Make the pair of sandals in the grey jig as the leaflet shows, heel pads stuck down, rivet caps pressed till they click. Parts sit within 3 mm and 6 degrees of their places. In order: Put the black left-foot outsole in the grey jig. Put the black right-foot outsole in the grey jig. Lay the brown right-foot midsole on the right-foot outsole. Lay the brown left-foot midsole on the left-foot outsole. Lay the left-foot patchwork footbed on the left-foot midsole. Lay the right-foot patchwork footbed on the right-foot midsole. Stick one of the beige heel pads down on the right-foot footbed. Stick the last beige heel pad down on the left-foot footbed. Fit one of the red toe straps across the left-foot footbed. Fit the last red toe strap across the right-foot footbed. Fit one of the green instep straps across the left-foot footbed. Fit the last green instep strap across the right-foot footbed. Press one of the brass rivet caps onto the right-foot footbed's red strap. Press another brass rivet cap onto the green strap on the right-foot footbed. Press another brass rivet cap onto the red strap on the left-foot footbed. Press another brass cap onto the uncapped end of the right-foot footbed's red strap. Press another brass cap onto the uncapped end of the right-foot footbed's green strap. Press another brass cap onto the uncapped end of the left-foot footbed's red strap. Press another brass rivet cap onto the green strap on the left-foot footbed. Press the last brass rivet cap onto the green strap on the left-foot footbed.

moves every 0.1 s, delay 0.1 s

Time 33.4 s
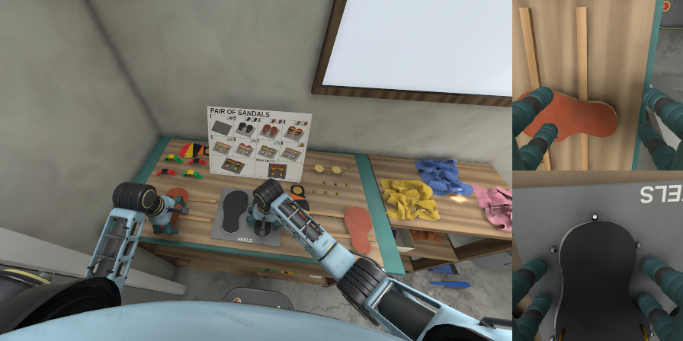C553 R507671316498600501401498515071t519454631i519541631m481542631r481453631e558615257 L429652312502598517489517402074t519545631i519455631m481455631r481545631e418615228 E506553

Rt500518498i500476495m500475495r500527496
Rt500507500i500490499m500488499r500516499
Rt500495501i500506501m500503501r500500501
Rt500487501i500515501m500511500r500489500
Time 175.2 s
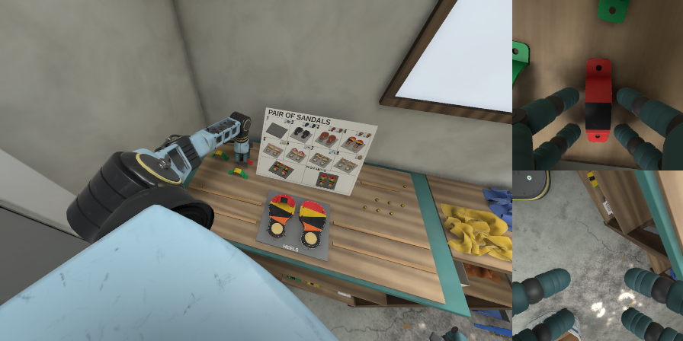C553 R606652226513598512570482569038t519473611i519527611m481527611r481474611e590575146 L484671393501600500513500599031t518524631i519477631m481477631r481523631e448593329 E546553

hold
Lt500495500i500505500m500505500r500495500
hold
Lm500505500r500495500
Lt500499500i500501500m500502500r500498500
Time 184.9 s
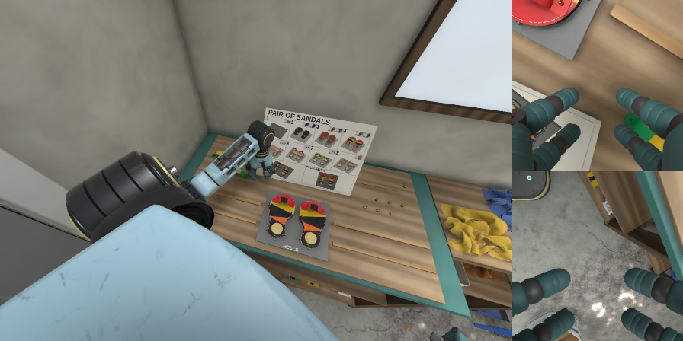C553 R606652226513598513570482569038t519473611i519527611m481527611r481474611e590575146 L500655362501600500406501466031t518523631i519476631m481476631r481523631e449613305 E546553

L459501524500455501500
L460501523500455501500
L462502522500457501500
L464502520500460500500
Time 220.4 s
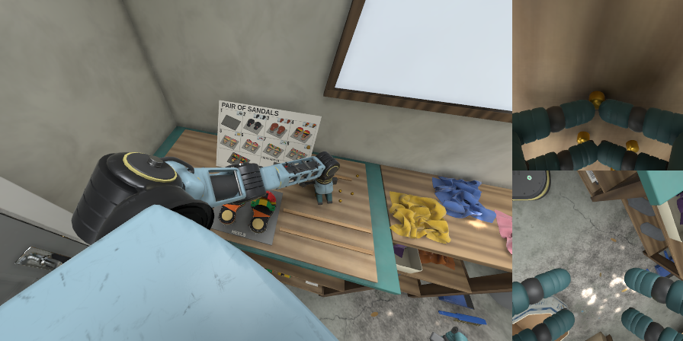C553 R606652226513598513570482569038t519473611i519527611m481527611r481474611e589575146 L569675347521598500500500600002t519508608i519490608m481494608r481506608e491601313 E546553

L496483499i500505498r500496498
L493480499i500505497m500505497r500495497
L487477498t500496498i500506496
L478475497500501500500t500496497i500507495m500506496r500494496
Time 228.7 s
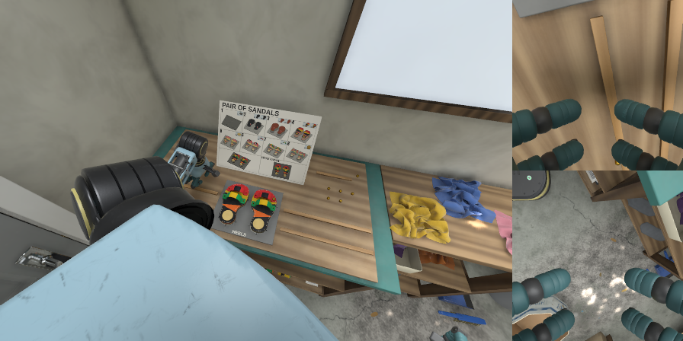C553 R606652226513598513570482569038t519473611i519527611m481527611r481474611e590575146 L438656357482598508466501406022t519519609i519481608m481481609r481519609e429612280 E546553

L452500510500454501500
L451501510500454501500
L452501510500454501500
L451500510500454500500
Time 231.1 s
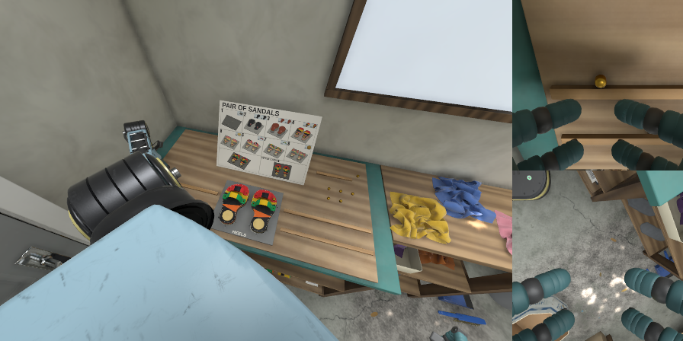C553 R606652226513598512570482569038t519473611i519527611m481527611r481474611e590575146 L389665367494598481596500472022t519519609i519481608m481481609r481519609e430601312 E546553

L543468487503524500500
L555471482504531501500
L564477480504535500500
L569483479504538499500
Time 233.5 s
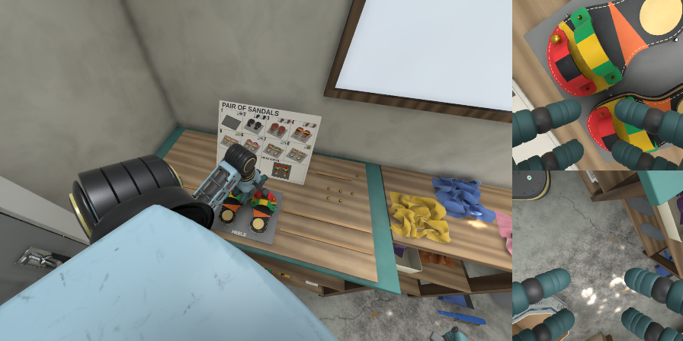C553 R606652226513598513570482569038t519473611i519527611m481527611r481474611e590575146 L495651338512599512430517430022t519519609i519481608m481481609r481519609e441618276 E546553

hold
L499500500
B500500501
B500501507
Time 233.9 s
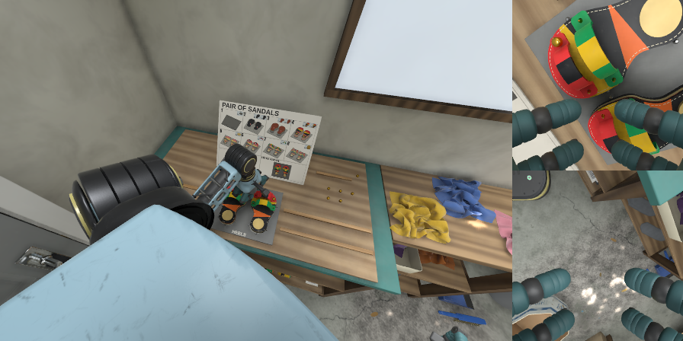C553 R606652226513598513570482569038t519473611i519527611m481527611r481474611e590575147 L496651338513598512430517431022t519519609i519481608m481481609r481519609e441618275 E546553

B499502520
B499504534
B498506547
B498507557
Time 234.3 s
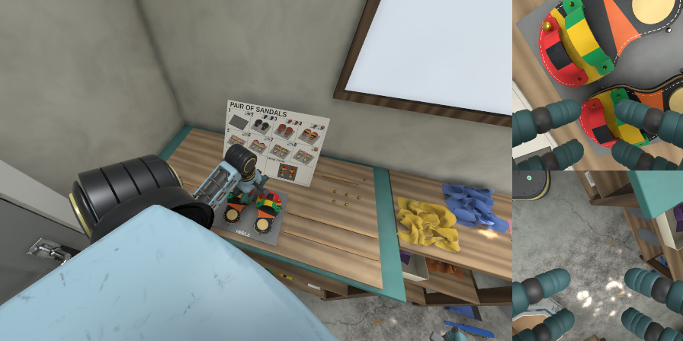C553 R606652226513598513570482569038t519473611i519527611m481527611r481474611e590575149 L495651338512598512430517431022t519519609i519481608m481481609r481519609e439618275 E546553

B498508565
B497508571
B497508573
B497508572
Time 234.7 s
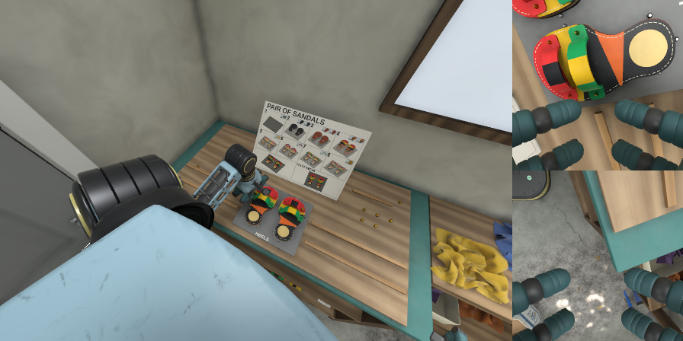C553 R606652226513598512570482569038t519473611i519527611m481527611r481474611e591575149 L496651338513598512430517431022t519519609i519481608m481481609r481519609e439618274 E546553

B498508568
B498508562
B498507552
B498505541
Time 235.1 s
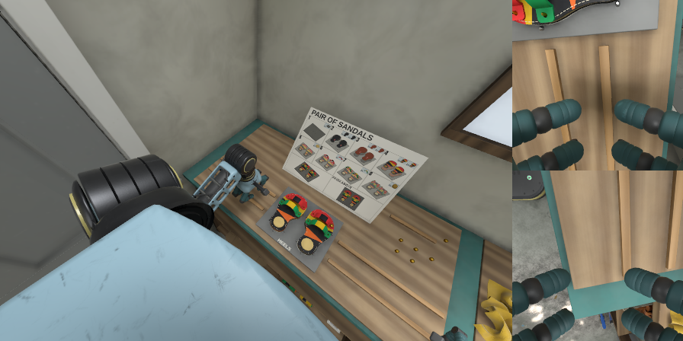C553 R606652226513598512570482569038t519473611i519527611m481527611r481474611e591576148 L496651338513598512430517431022t519519609i519481608m481481609r481519609e439618275 E546553

B499503528
B500501514
hold
hold
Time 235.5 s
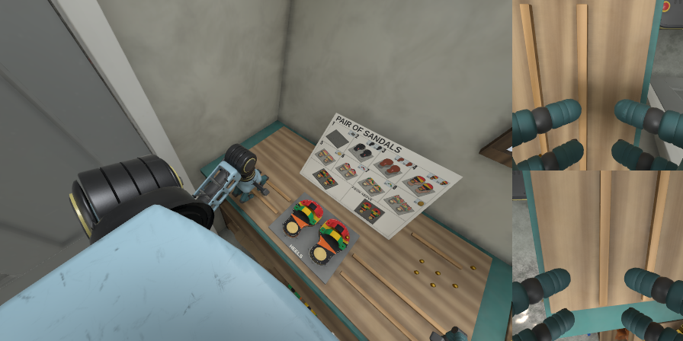C553 R606652226513598512570482569038t519473611i519527611m481527611r481474611e590575146 L496651338513598512430518431022t519519609i519481608m481481609r481519609e441618275 E546553

hold
hold
hold
E496500
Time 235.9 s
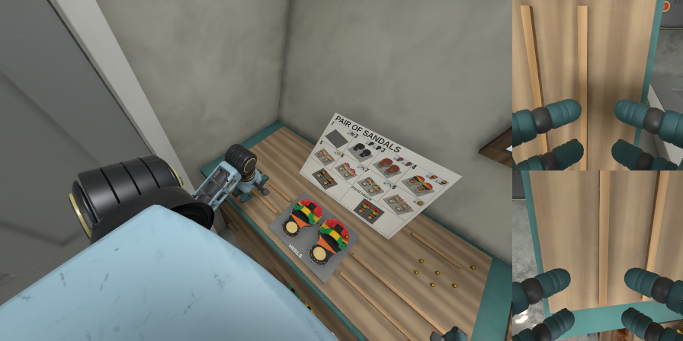C553 R606652226513598513570482569038t519473611i519527611m481527611r481474611e590575147 L496651338513598512430517431022t519519609i519481608m481481609r481519609e441618275 E546553

E479500
E449500
E415500
E386500
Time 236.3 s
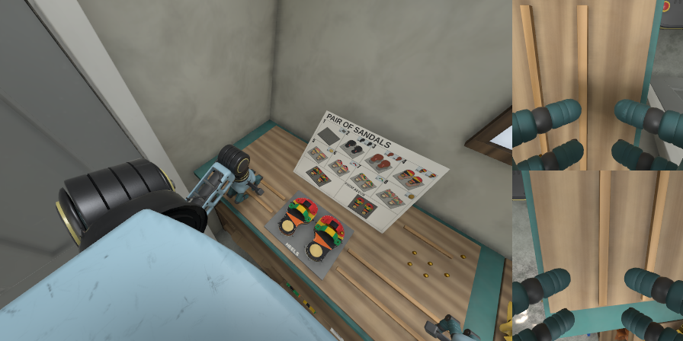C553 R606652239511598514561482577038t519473611i519527611m481527611r481474611e599575158 L482651337511598514439517423022t519519609i519481608m481481609r481519609e436618268 E538553

E368500
E364500
E375500
E400500
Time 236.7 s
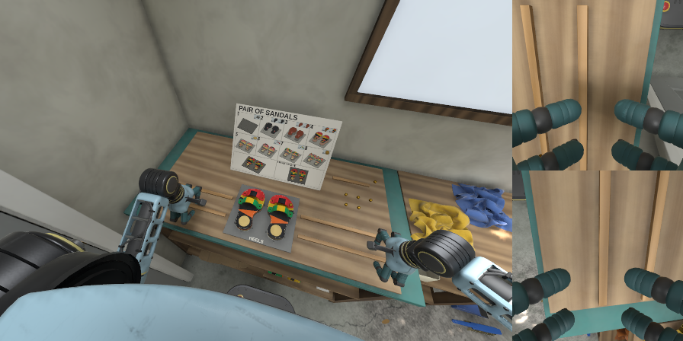C553 R585652294502598518511482598038t519473611i519527611m481527611r481474611e623575222 L429651312502598517489517402022t519519609i519481608m481481609r481519609e426618228 E506553

E435500
hold
hold
hold
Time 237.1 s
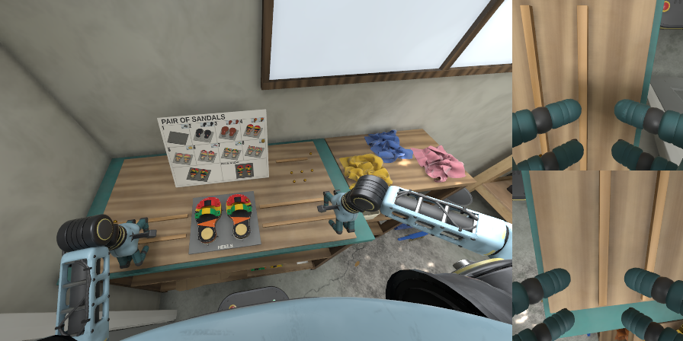C553 R564652316497598518483482597038t519473611i519527611m481527611r481474611e620575257 L409651289497598517517517403022t519519609i519481608m481481609r481519609e429618208 E490553

hold
hold
hold
R497498506500500499500t500501499i500499499m500499499r500501499
R494496515499500498500t500503498i500492498m500492498r500503498
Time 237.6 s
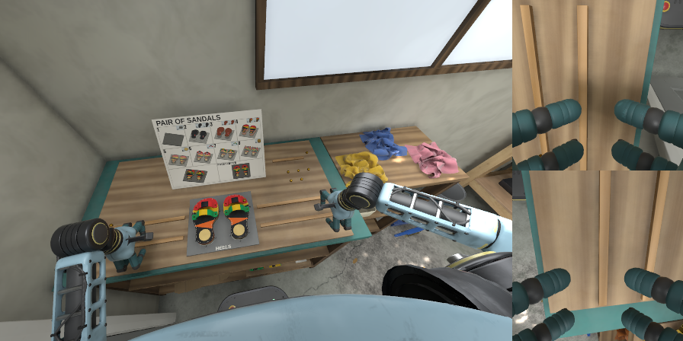C553 R563652317497598518483482597037t519473611i519527611m481527611r481474611e620576259 L409651288497598517518517403022t519519609i519481608m481481609r481519609e429618207 E490553

R488496529498501496500t500503498i500497498m500497498
R483496543496501494500t500504499i500497499m500498499r500504499
R477497555495501492500t500505500i500496499m500496499r500505500
R473497563495501491500t500501499i500498499m500498499r500501499
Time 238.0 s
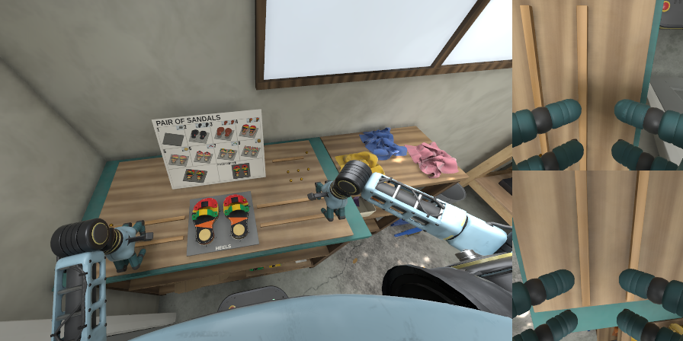C553 R559651329502599514483487598028t519478609i519522609m481522610r481478609e610590266 L408651288497598517518518403022t519519609i519481608m481481609r481519609e429618207 E490553

R470499567495501491500t500504498i500492496m500491496r500507497
R469502568495501490500t500501500i500499500m500499500r500501500
R470509567495501490500t500505498i500494497m500494497r500507497
R472516563496501490500t500499501i500501501m500501501r500499501
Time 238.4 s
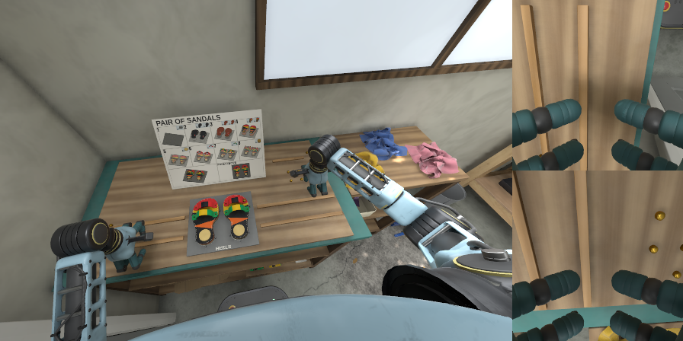C553 R551652350513599507484495599020t519481608i519518608m481517608r481482608e589598284 L409651288497598517518518403022t519519609i519481608m481481609r481519609e430618207 E490553

R477527551497500492500t500500501i500501501m500502501r500499501
R483534538499500494500m500503502r500498502
R490534522500500496500
R496528510i500501501
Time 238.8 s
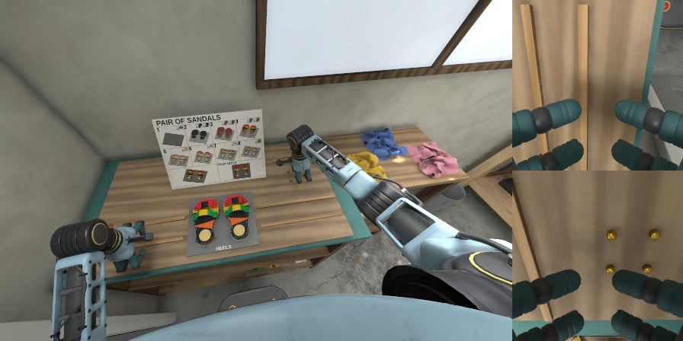C553 R545662364520598502484501599021t519481609i519518608m481519609r481481609e571596296 L409651287497598517518517403022t519519609i519481608m481481609r481519609e430617206 E490553

R500518503
R501510500
hold
hold
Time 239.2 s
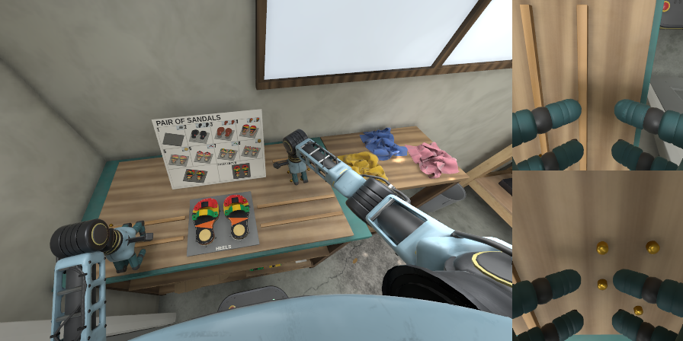C553 R544666365521598503484500599022t519481609i519519609m481519609r481481609e567597297 L409651287497598517518518403022t519519609i519481608m481481609r481519609e430617207 E490553

hold
hold
R501504500
R501510501
R501518502
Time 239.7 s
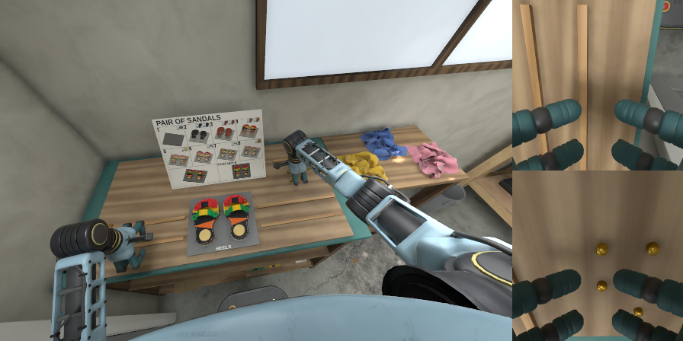C553 R545667366521598503484500599022t519481609i519519609m481519609r481481609e567597297 L409651287497598517518517403022t519519609i519481608m481481609r481519609e430617207 E490553

R501523502
R500522501500499501500
R501518500
R500512500
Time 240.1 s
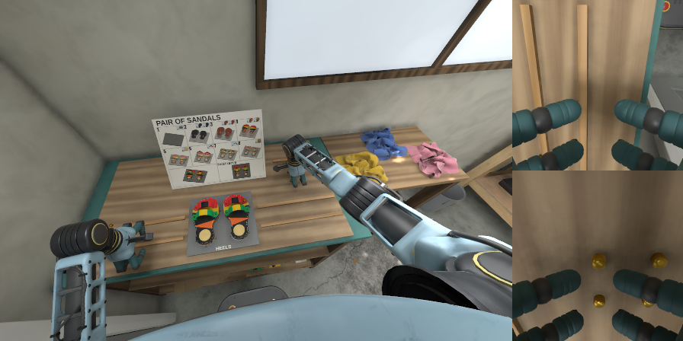C553 R545674367520598503484500599022t519481609i519519609m481519609r481481609e562596298 L409651287497598517518517403022t519519609i519481608m481481609r481519609e430617207 E490553

R500509499
R500505499
hold
hold
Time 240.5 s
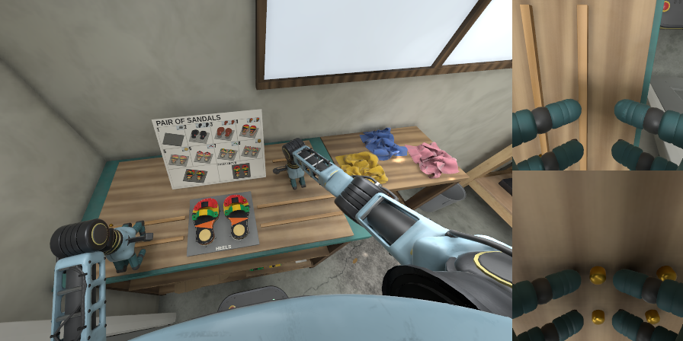C553 R545677367520598503483500599021t519481609i519519609m481519609r481481609e561596298 L409651287497598517518518403022t519519609i519481608m481481609r481519609e430617207 E490553

hold
hold
Rt500505500i500495500m500495500r500505500
hold
Rm500495500r500505500
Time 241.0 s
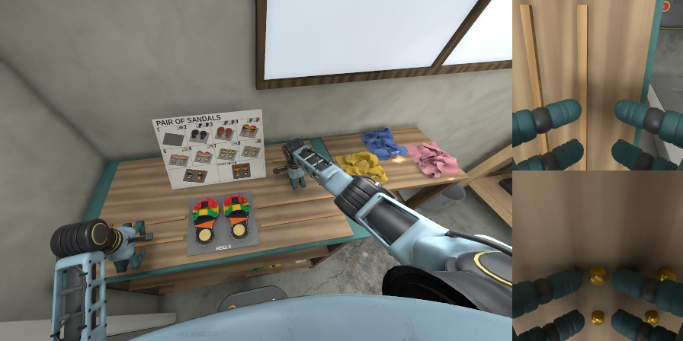C553 R545677367520598503483500599015t519485609i519516609m481516609r481484609e560596298 L409651288497598517518517403022t519519609i519481608m481481609r481519609e430618207 E490553

Rt500504501i500496501m500495500r500505500
Rt500504501i500496501m500495500r500505500
Rt500504501i500496501m500495500r500505500
Rt500499500i500501500m500495500r500505500
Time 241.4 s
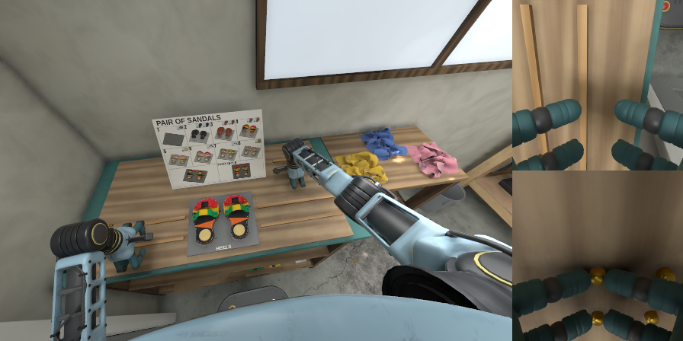C553 R545677367520598504483500599007t519489609i519512609m481511609r481489609e561596298 L409651288497598517518518403022t519519609i519481608m481481609r481519609e430618207 E490553

Ri500501500m500495500r500505500
Rm500495500r500505500
Rt500502499i500497499m500499498r500501498
Rt500504499i500496498m500498497r500502497
hold
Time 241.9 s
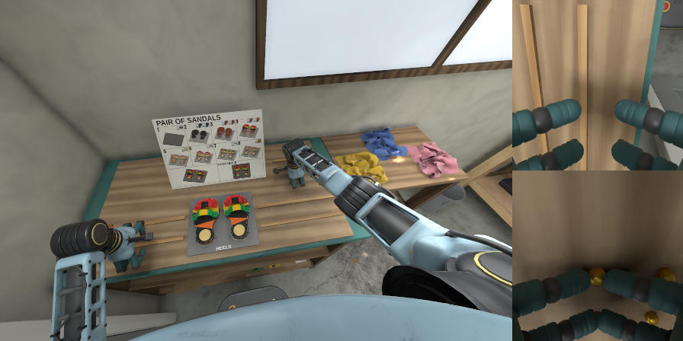C553 R545677367520598504483500599006t519489608i519511608m481507608r481493608e560596298 L409651287497598517518517403022t519519609i519481608m481481609r481519609e430618207 E490553

hold
R501498499
R501496499
R501493499i500496499
R501491499m500498499r500502499
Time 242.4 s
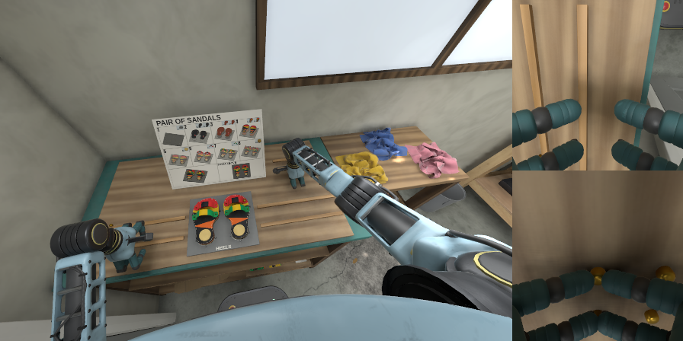C553 R545676367520598503484500599003t519491608i519510607m481506608r481494608e561596298 L409651287497598517518517403022t519519609i519481608m481481609r481519609e430617207 E490553

R500488498m500497499
R498484497t500502499i500497498m500497498r500503498
R496481495500501500500t500503499i500496498m500496498r500504498
R492479492t500503498i500495497m500496497r500505497
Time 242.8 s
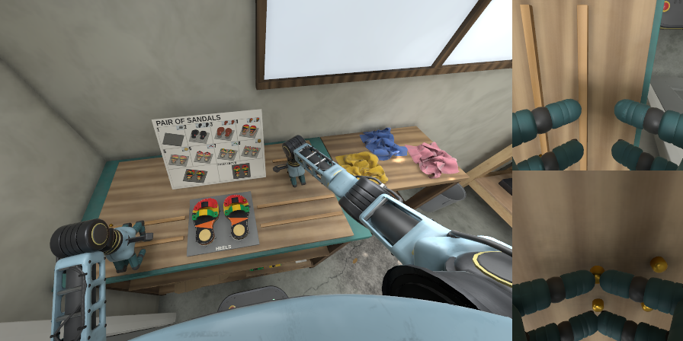C553 R544672366520598504484500599002t519491608i519509608m481506608r481494608e564597297 L409651287497598517518517403022t519519609i519481608m481481609r481519609e430617207 E490553

R485477487500502500500t500504498m500495497r500505497
R476477480500503500500i500493496m500494496r500506496
R466478472500504500500t500505497i500493495
R457482465500505500500i500492494m500493495r500507495
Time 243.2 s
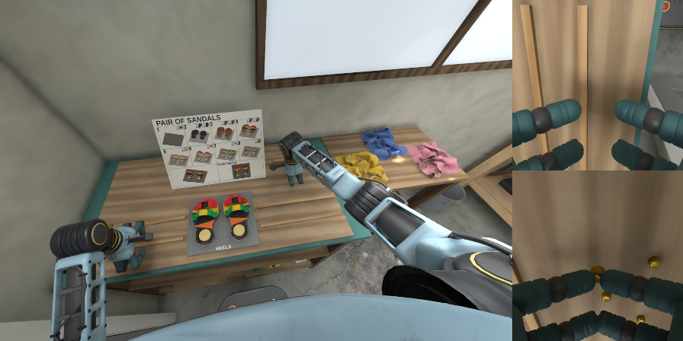C553 R537665361520598504486499599002t519491608i519509609m481506608r481494608e567599295 L409651287497598517518517403022t519519609i519481608m481481609r481519609e430617207 E490553

R450486459500506500500i500491494e489510492
R445491455499507500500t500506496i500491493m500492494r500508494e483511491
R442495453499507500500
R441498453499507500500t500507495i500489492m500491493r500509493
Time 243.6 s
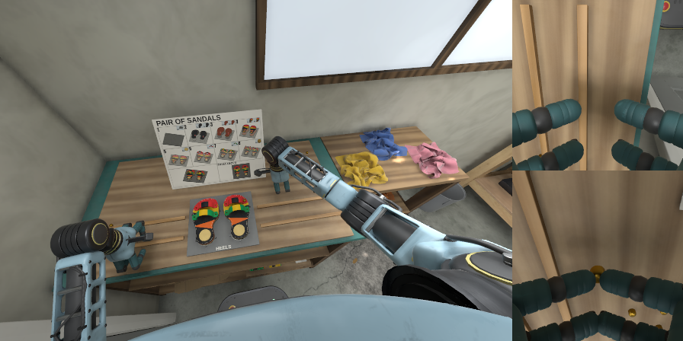C553 R521662348520598502493499600002t519491608i519509609m481505608r481495607e563603292 L409651287497598517518517403022t519519609i519481608m481481609r481519609e430618207 E490553

R441500453499507500500
R444501454499507500500
R448502458500506500500
R459504465500505500500
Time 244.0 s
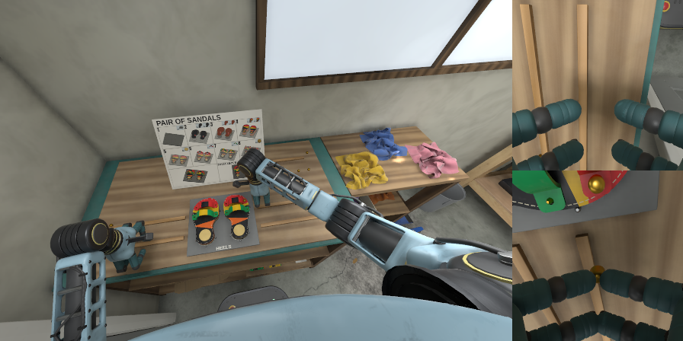C553 R503662334521598500500499600002t519491608i519509609m481505608r481495607e553606288 L409651288497598517518517403022t519519609i519481608m481481609r481519609e430618207 E490553

R472507476
R485508486
hold
hold
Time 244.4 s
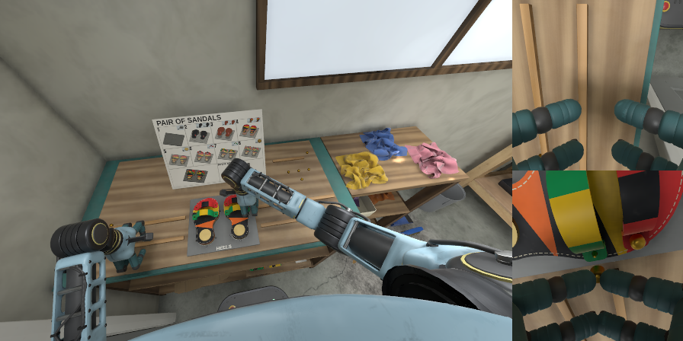C553 R496664328521598500503499600002t519491608i519510609m481505608r481495607e548607285 L409651288497598517518517403022t519519609i519481608m481481609r481519609e430618207 E490553

hold
R500500499
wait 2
R501503499
R501507499
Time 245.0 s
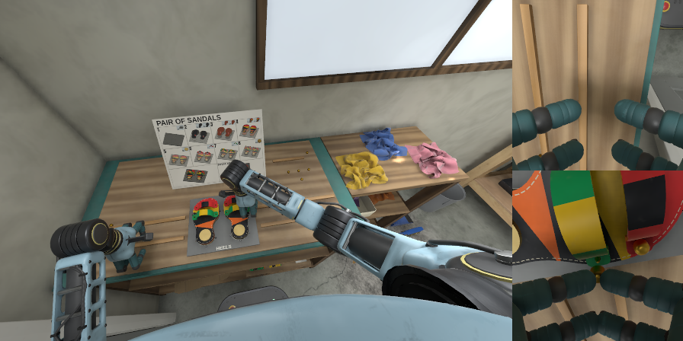C553 R495665328521598500503499600002t519491608i519510609m481505608r481495607e548608285 L409651288497598517518517403022t519519609i519481608m481481609r481519609e430618207 E490553

R501509499
R501509499
R501507499
R501506499
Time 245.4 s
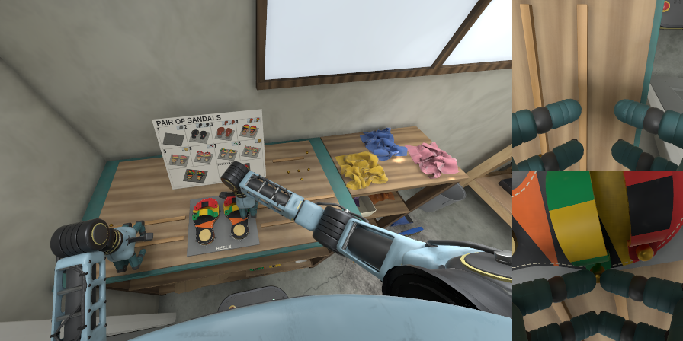C553 R495667328521598500503500600002t519491608i519510609m481505608r481495607e547608285 L409651288497598517518517403022t519519609i519481608m481481609r481519609e430618207 E490553

R501504499
hold
hold
hold
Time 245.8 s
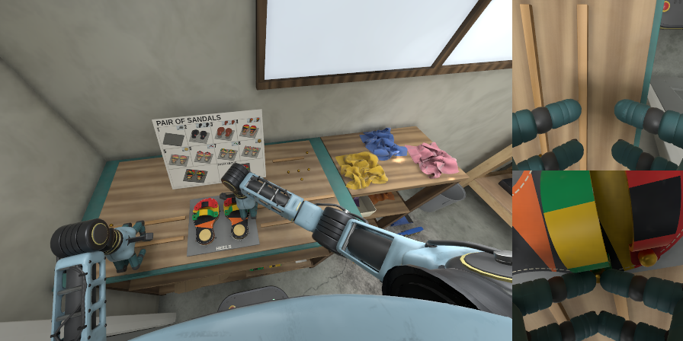C553 R495669328521598500503499600002t519491608i519510609m481505608r481495607e547608285 L409651288497598517518517403022t519519609i519481608m481481609r481519609e430618207 E490553

Rt500506496i500488490
hold
Rt500507495i500486488m500489491r500511491
R501502499t500512491i500481481m500483485r500516485
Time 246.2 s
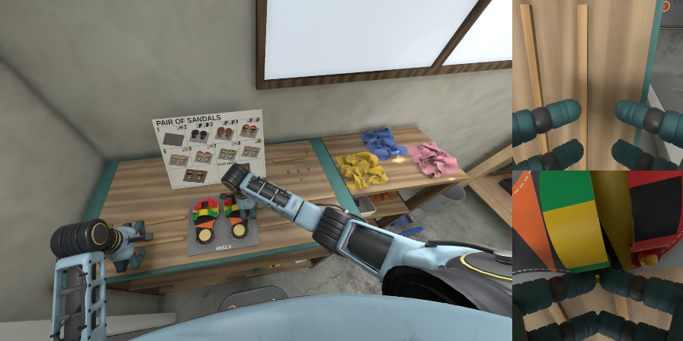C553 R495669328521598500503499600002t519491608i519510609m481505608r481495607e547608285 L409651288497598517518517403022t519519609i519481608m481481609r481519609e430618207 E490553

R501504499t500513489i500479478m500482482r500518482
R500506499i500479477r500518482
R500508499m500482482
R500510499
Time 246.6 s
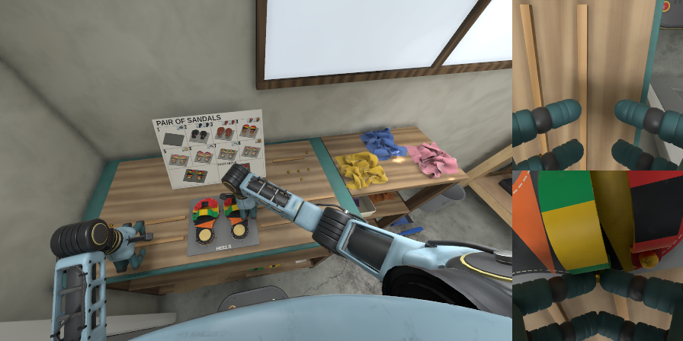C553 R495669328520598500503499600002t519492608i519510609m481505607r481495607e547608285 L409651288497598517518518403022t519519609i519481608m481481609r481519609e430618207 E490553

R501511499
Rt500514488i500479479
hold
R500506499
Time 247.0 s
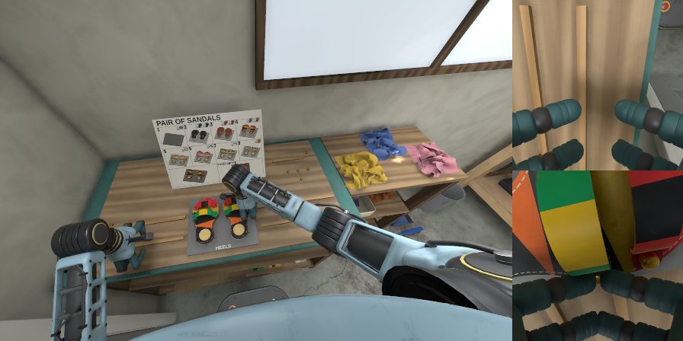C553 R495670329519598501503499600002t519492607i519510608m481505607r481495607e546608285 L408651288497598517518518403022t519519609i519481608m481481609r481519609e429618208 E490553

R501502499
R501499499
R500497499
R500495499
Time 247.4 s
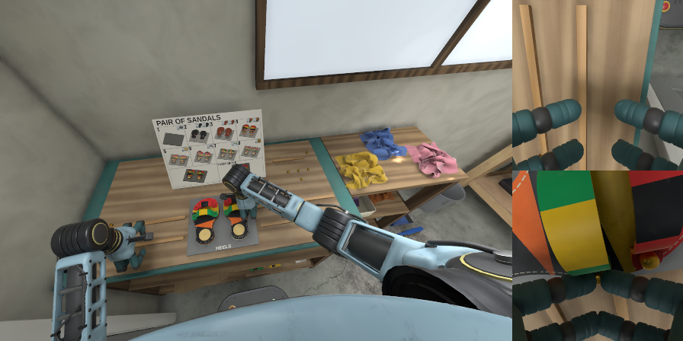C553 R495670328519598500503499600002t519492607i519510608m481505607r481495607e547608285 L409651288497598517518517403022t519519609i519481608m481481609r481519609e430618207 E490553

hold
hold
R501497499
hold
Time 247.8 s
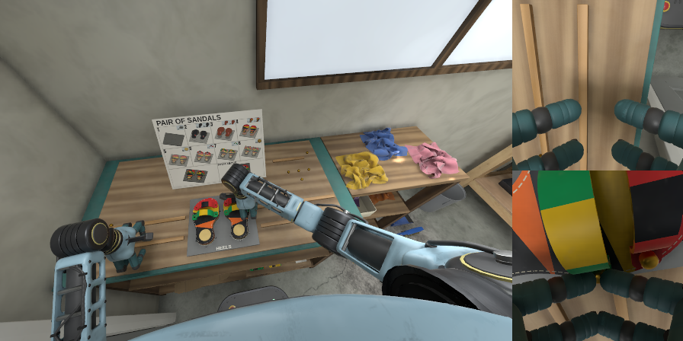C553 R495669328521598500503499600002t519491608i519510609m481505607r481495607e547608284 L409651288497598517518517403022t519519609i519481608m481481609r481519609e430617207 E490553

hold
hold
R501501499t500511491i500483485m500486487r500514487
R501502499t500504497i500494495m500495496r500505496
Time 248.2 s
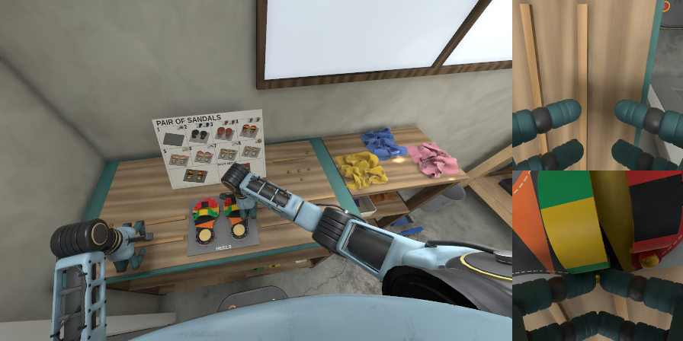C553 R495669328521598500503499600002t519491608i519509609m481505607r481495607e547608284 L409651287497598517518517403022t519519609i519481608m481481609r481519609e430618207 E490553

R501502499t500499500i500501500m500501500r500499500
R501500499t500497500i500504500m500503500r500497500
R501496499t500494500i500506500m500505500r500495500
R501490499t500488500i500509500m500511500r500489500
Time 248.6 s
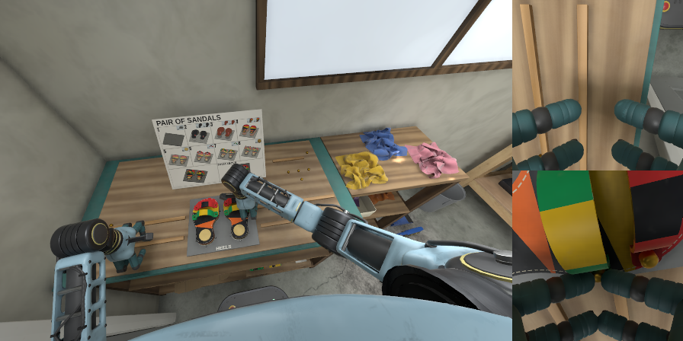C553 R495669328521598500503499600007t519489608i519512609m481508608r481492608e547608284 L409651288497598517518517403022t519519609i519481608m481481609r481519609e430618207 E490553

R504480499t500490501r500490501
R509471498500499501500t500496501m500508501r500492501e514499505
R522464496501498502500
R537461493503497503500
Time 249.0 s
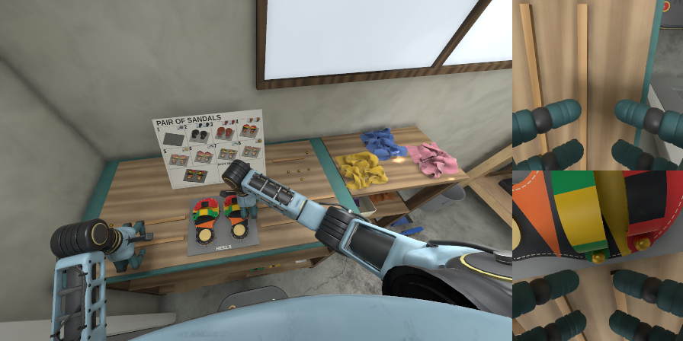C553 R497663328520598500503499600022t519480609i519519609m481517608r481483609e549608285 L409651288497598517518517403022t519519609i519481608m481481609r481519609e430617207 E490553

R553466490504495504500
R564474488504494505500
R571483487504493505500m500501500
R574489486504493506500
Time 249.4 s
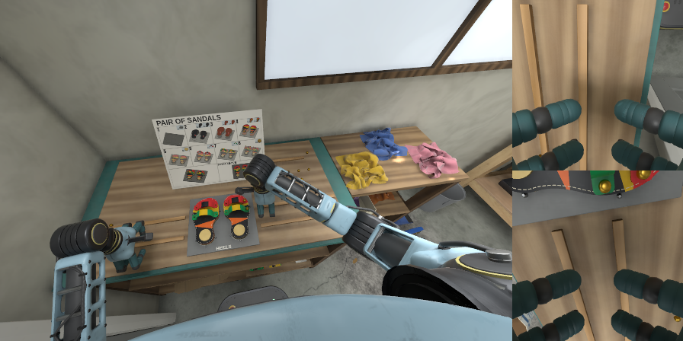C553 R515652325513599506497494600022t519481609i519519609m481518609r481482609e572610280 L409651288497598517518517403022t519519609i519481608m481481609r481519609e430618207 E490553

R576494486504493506500
R576498486504493506500e580472463
R576499486504493506500e579460461
R574500486504493506500e575448461
